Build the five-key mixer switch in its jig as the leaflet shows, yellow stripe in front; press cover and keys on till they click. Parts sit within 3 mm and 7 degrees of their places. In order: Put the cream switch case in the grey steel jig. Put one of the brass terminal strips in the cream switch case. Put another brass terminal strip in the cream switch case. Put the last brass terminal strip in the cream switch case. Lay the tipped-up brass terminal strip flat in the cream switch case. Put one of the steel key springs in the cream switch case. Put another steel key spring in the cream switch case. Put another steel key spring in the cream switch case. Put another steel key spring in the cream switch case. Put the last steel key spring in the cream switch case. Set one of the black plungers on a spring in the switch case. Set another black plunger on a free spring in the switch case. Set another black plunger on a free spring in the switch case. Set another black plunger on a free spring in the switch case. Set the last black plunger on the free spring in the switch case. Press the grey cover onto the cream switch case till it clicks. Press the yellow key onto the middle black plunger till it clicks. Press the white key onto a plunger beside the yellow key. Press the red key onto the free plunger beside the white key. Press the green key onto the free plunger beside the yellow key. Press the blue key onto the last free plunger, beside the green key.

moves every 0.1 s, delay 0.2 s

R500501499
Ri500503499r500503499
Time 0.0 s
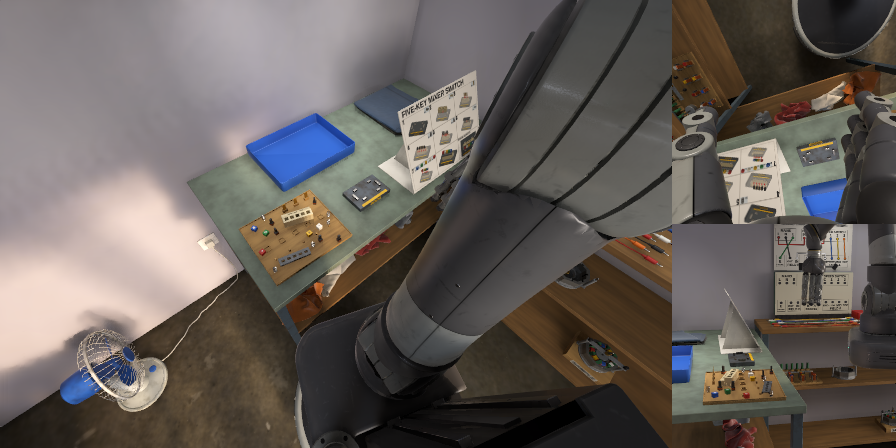C556 R589623356500600500405500469152t500408676i530590678m500590678r470590678e539519277

Ri500513494r500513494
Ri500520490r500520490
Ri500528483r500528483
Ri500522485r500522485
Ri500512491r500512491
Ri500506495r500506495
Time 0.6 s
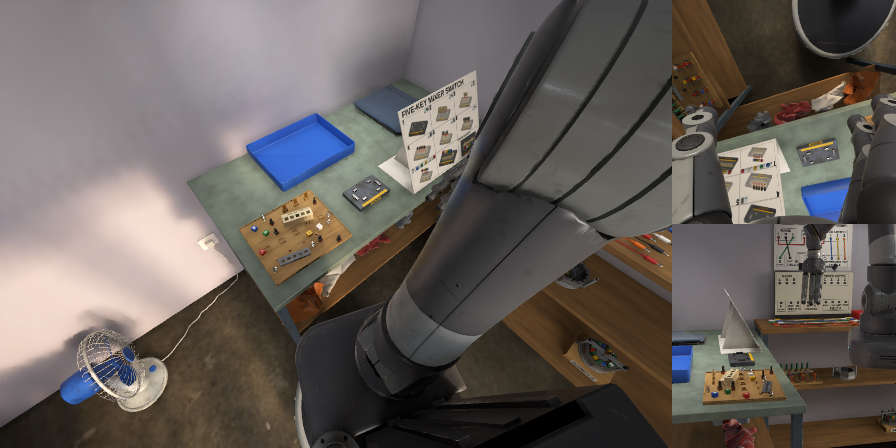C556 R589624356500600500405500469152t500407676i530615665m500590678r470615665e539519277

Ri500503497r500503497
hold
R501498498i500502498r500502498
R501491498i500504496r500504496e504492503
R500482499e504483503
R500477499e504479503
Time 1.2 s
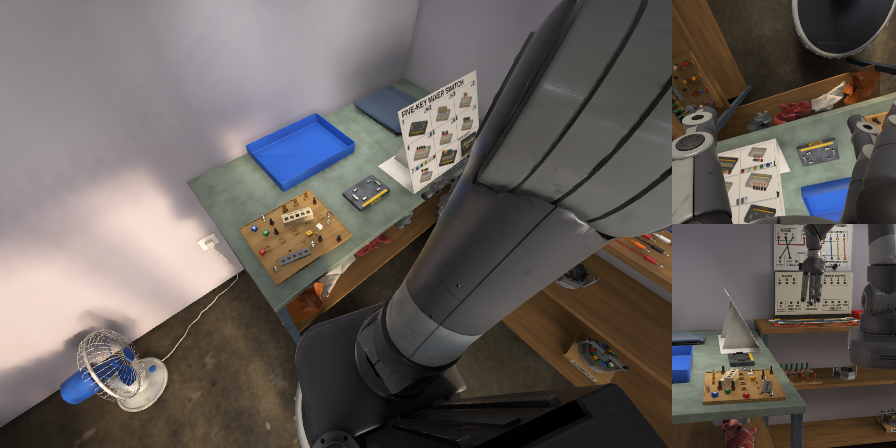C556 R589623356500600500405500469152t500407676i530622660m500590678r470622660e539518276

R500477499e503480503
R500479499e504481503
R500482499e505481504
R501486498e506481505
R500494499e507487505
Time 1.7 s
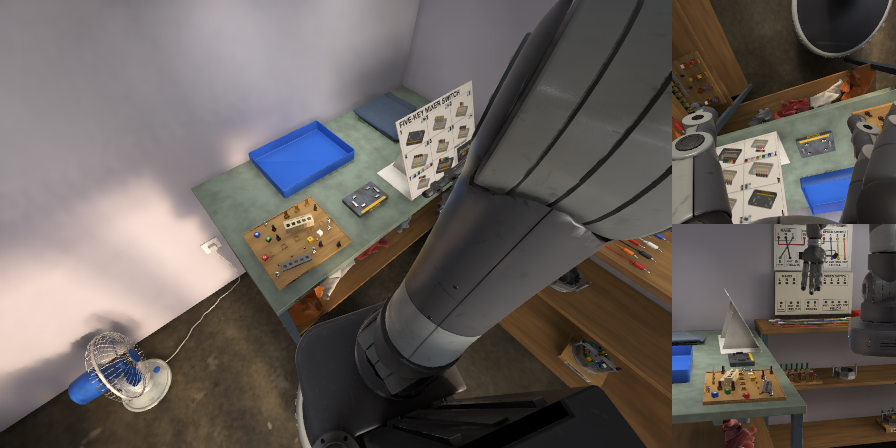C556 R589622356500600500405500469152t500407676i530622660m500590678r470622660e538519276

hold
R501501498
hold
hold
R488505505500502500500
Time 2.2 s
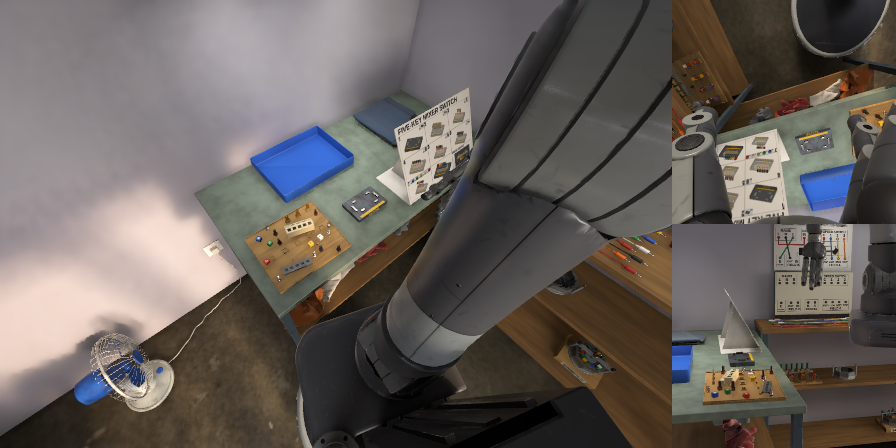C556 R589624356500600500405500469152t500407676i530622660m500590678r470622660e539519277

R475510511500505500500
R463515516500509500500
R456517518500511500500
R453518517500512500500
R452518515501513500500
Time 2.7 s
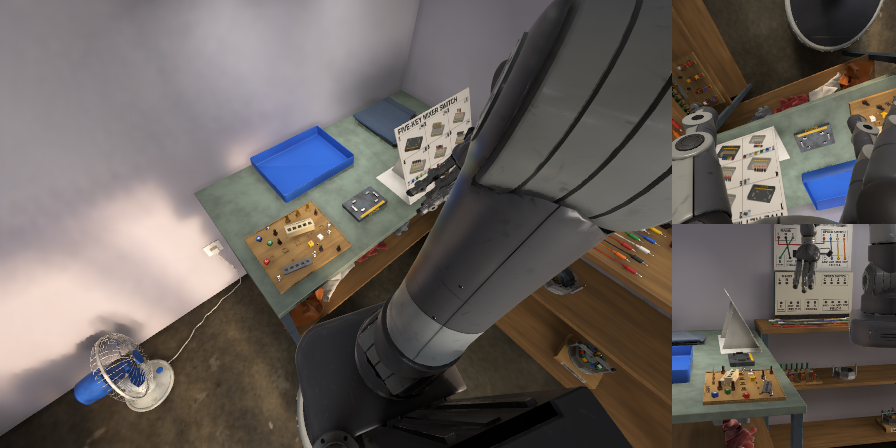C556 R577629362500600499402500479152t500407676i530622660m500590678r470622660e539519279

R451518512501514500500
R450518510501515501500
R450518508501516501500
R450518505501516501500
R449517502501516501500
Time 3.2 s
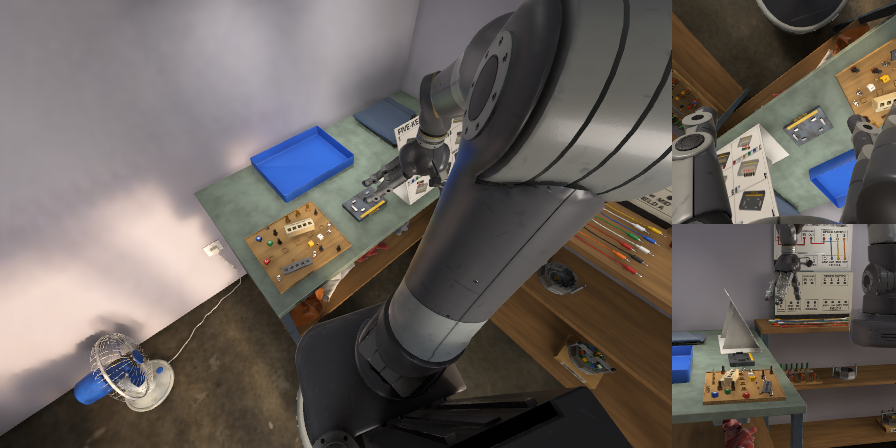C556 R549639370501600499400501507152t500407676i530622660m500590678r470622660e539520283

R449517500501517501500
R449518498501517501500
R449518496500517501500
R449518492500516501500
R450518490501516500500
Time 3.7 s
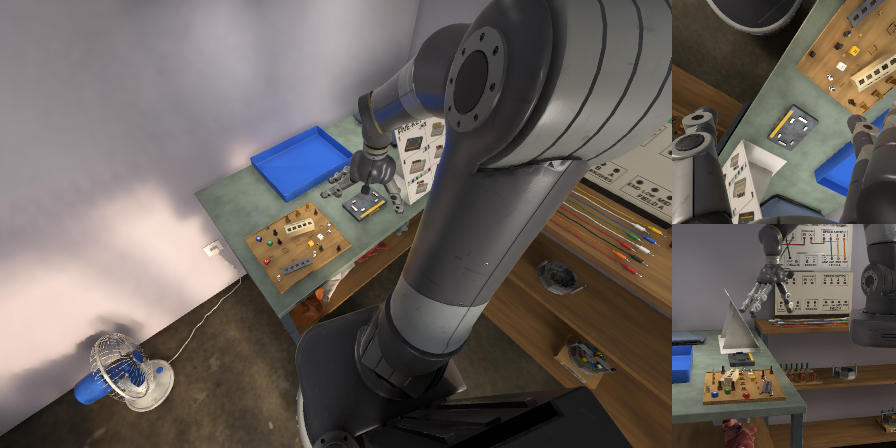C556 R521648371501600500408501539152t500407676i530622660m500590678r470622660e537522291

R450518487501516500500
R450517486501515501500
R452517484501514501500e491509525
R453517481500513501500
R456517479500512501500
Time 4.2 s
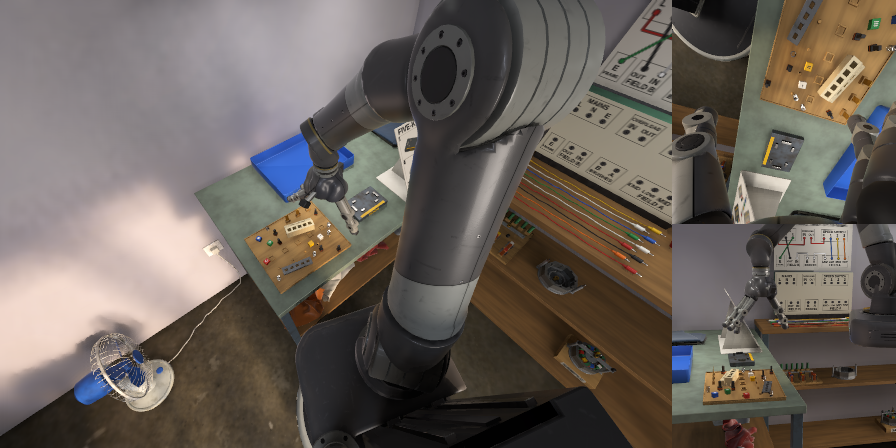C556 R492658365501600500424501565152t500407676i530622660m500590678r470622660e532524301

R459515479501510501500
R467512482501508501500
R476509486500505501500
R488506493500502501500
R497502498
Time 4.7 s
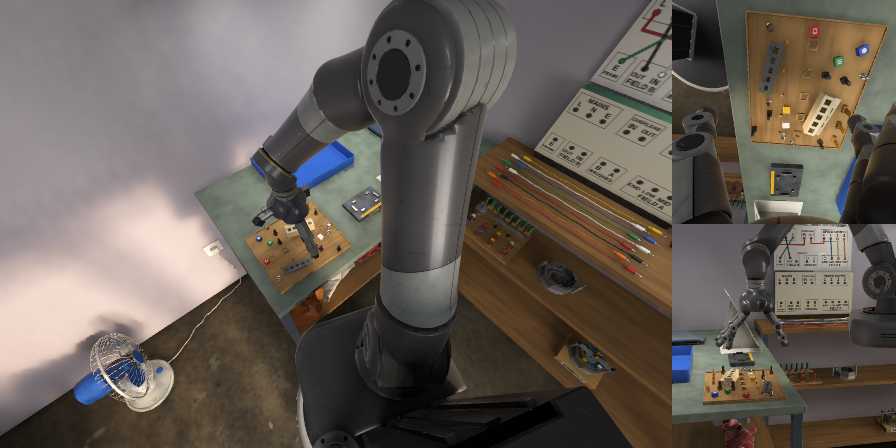C556 R470666355501600500438501578152t500407676i530622660m500590678r470622660e523527308

hold
hold
hold
hold
R501500498
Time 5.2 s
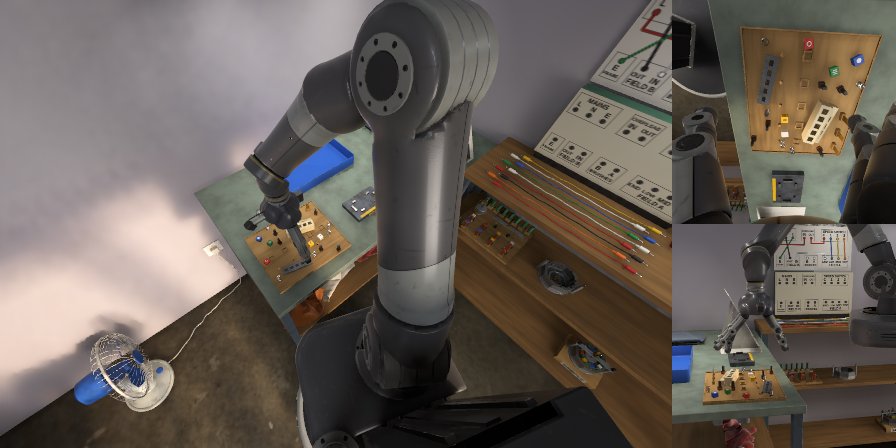C556 R468667354501600500439500579152t500407676i530622660m500590678r470622660e523528308

hold
hold
hold
R501496501t500508500i500503497m500492500r500503497
R501493503500501500500t500512500m500488500
R501498509500502500500t500511500m500489500
